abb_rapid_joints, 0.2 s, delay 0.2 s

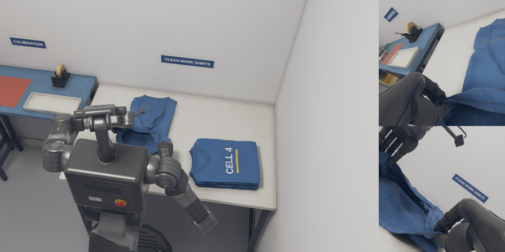R joints -8 32 -35 119 -40 -31 63, 412 -118 855, 61 17 -77, 74 20 64, 0, tips 13 40 123, 23 53 126, 4 56 128, -13 47 122, -28 49 109. L joints 63 22 -82 101 32 -112 118, 464 107 894, 0 1 -100, -66 -75 -1, 0, tips 17 -46 121, 21 -59 126, 4 -53 124, -13 -50 122, -27 -52 109. Torso joints 350. Base. Camera -765 -375 2444, 65 6 -76, 14 -99 4
T_ROB_R: MoveAbsJ [-8.3,32.0,-34.7,118.9,-40.3,-31.0,63.2], vmax, fine, tool0;
T_ROB_R: g_MoveTo 0.0;
T_ROB_R: Set_thumb [13.1,40.2,123.4];
T_ROB_R: Set_index [22.6,52.8,126.4];
T_ROB_R: Set_middle [4.1,56.2,127.6];
T_ROB_R: Set_ring [-12.8,47.5,121.7];
T_ROB_R: Set_little [-28.0,49.1,109.4];
T_ROB_L: MoveAbsJ [62.7,22.2,-81.7,101.3,31.5,-112.3,117.8], vmax, fine, tool0;
T_ROB_L: g_MoveTo 0.0;
T_ROB_L: Set_thumb [16.9,-45.8,121.4];
T_ROB_L: Set_index [21.2,-59.3,126.1];
T_ROB_L: Set_middle [3.9,-52.9,123.9];
T_ROB_L: Set_ring [-12.5,-50.5,122.0];
T_ROB_L: Set_little [-27.1,-52.1,109.5];
Set_torso [350.0];
Set_base [0.0,0.0,0.0];

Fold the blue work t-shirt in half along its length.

T_ROB_R: MoveAbsJ [-8.5,32.0,-34.7,119.1,-40.5,-31.0,63.2], vmax, fine, tool0;
T_ROB_R: Set_thumb [18.4,69.3,109.3];
T_ROB_R: Set_index [19.3,34.4,117.5];
T_ROB_R: Set_middle [5.0,41.6,120.2];
T_ROB_R: Set_ring [-12.7,47.9,121.6];
T_ROB_L: MoveAbsJ [62.5,22.4,-81.6,101.8,31.4,-112.4,118.1], vmax, fine, tool0;
T_ROB_L: g_MoveTo 0.4;
T_ROB_L: Set_thumb [18.4,-66.2,111.1];
T_ROB_L: Set_index [19.9,-40.1,118.6];
T_ROB_L: Set_middle [4.0,-48.3,121.1];
T_ROB_L: Set_ring [-12.5,-50.3,122.0];
T_ROB_L: Set_little [-27.0,-52.0,109.5];
Set_base [-82.1,0.0,0.0];
